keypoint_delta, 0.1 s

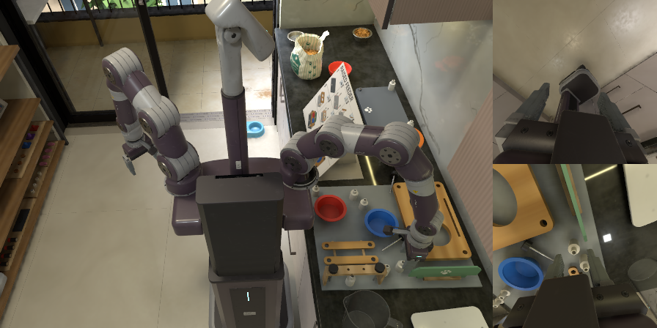R 468 1165 565, 0 100 0, -14 0 -99, 46. L -430 1116 946, 0 100 0, 75 0 67, 94. Base. Camera 1260, -3 77 64, 100 4 0

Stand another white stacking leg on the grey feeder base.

R500502501500500499500499499 B500500500
